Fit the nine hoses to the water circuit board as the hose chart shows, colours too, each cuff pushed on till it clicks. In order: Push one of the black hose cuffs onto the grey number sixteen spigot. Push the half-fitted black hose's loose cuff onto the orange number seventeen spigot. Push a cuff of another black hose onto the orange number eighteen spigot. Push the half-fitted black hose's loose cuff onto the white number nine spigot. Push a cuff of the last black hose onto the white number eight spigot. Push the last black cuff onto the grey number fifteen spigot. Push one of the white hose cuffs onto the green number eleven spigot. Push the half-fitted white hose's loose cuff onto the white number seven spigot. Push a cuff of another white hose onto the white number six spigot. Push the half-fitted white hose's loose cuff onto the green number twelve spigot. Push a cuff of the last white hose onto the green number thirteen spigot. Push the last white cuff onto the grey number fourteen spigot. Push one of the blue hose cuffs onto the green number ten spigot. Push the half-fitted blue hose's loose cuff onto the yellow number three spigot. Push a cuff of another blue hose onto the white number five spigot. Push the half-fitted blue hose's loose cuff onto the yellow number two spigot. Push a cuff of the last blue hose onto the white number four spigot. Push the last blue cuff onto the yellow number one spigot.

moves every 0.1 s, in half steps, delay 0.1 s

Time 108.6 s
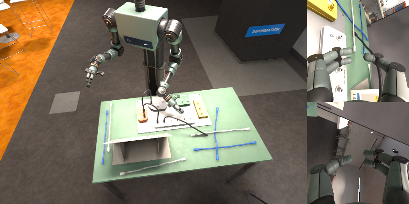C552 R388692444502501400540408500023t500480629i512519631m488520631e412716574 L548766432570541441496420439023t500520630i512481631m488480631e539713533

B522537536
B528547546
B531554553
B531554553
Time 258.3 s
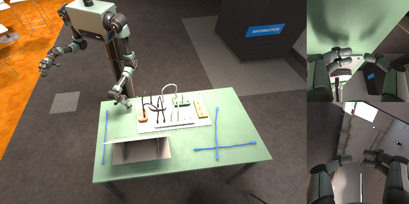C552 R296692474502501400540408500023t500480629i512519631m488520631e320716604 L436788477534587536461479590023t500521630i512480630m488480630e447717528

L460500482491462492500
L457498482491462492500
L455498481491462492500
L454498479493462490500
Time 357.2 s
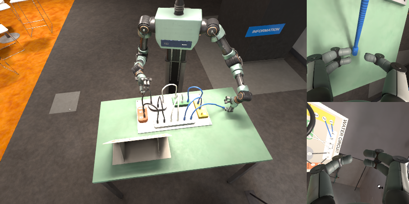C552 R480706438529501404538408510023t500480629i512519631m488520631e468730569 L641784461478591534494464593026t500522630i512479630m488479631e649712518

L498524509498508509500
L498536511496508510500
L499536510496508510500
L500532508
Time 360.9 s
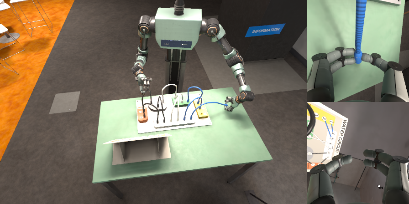C552 R480706438529501404538408510023t500480629i512519631m488520631e468730569 L640783460470589533502466594010t500515629i512487630m488488630e650711518

L459484465494490527500m500512493
L452480461493490531500
L445480460490490534500
L440480461489490536500
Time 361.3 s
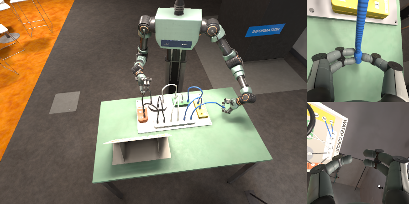C552 R480706438529501404538408510023t500480629i512519631m488520631e468730569 L631780452451583527502470595010t500515629i512487630m488488630e648711514

L436482466489492536500
L434482471489494536500
L430484476486494536500
L424484482486496536500
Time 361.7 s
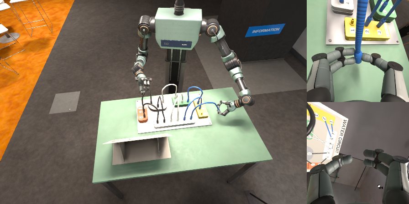C552 R480706438529501404538408510023t500480629i512519631m488520631e468730569 L617776445430569518504479598010t500515629i512487630m488488630e644713510

L420486486484498535500
L419484490483500533500
L418486498480500533500
L427488503480502528500
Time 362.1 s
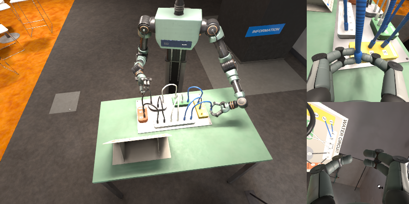C552 R480706438529501404538408510023t500480629i512519631m488520631e468730569 L601773442415551510507491599010t500515629i512487630m488488630e639716510

L437490507481502523500
L449492508485502519500
L465496508488502513500
L482496505
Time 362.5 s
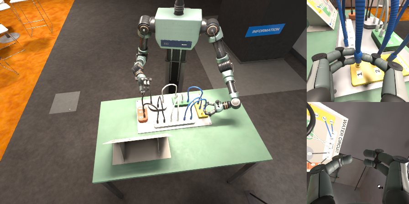C552 R480706438529501404538408510023t500480629i512519631m488520631e468730569 L588771443408538506508504600010t500515629i512487630m488488630e634720513

L494496503497500503500t500487493i500513493m500513492
hold
hold
hold
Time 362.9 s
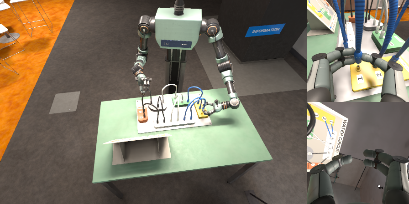C552 R480706438529501404538408510023t500480629i512519631m488520631e468730569 L587771443407536506509506599010t500515629i512487630m488488630e633721514

L499498501
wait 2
L500498500
hold
L499498501
hold
L499504501
L500516503
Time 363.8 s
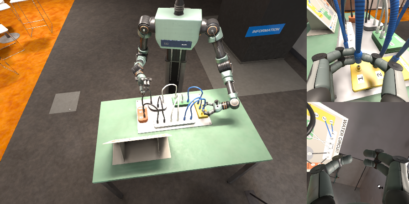C552 R480706438529501404538408510023t500480629i512519631m488520631e468730569 L587771443407536506509506599010t500515629i512487630m488488630e633721514

L500524503499500499500
L500524503
L500520503
L499516501
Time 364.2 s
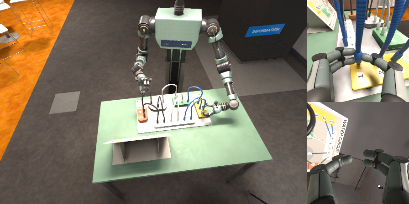C552 R480706438529501404538408510023t500480629i512519631m488520631e468730569 L587776443407537506509507599010t500515629i512487630m488488630e631721512

L499514501
L499512501
L500512503
L500512503
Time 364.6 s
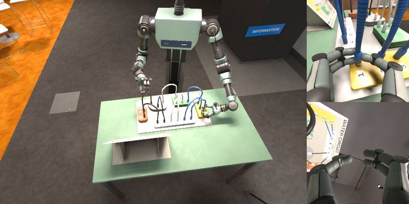C552 R480706438529501404538408510023t500480629i512519631m488520631e468730569 L587779443407537505509507599010t500515629i512487630m488488630e630722510

L500516503
L500520500t500487494m500513491
L500524500
L500524503
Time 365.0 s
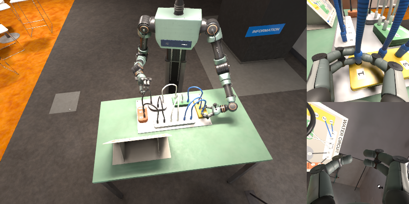C552 R480706438529501404538408511023t500480629i512519631m488520631e468730569 L587782443407536506509507599010t500515629i512487630m488488630e628721508

L500524503
Lt500485490m500511494
L501514501
L501506501
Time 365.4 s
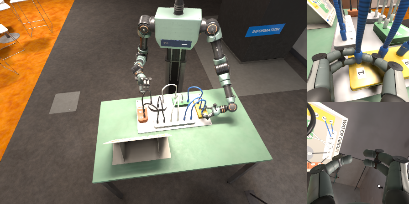C552 R480706438529501404538408511023t500480629i512519631m488520631e468730569 L587783443407537505509507599010t500515629i512487630m488488629e627721506

L501500501501500499500
L501496501
L501494501
hold
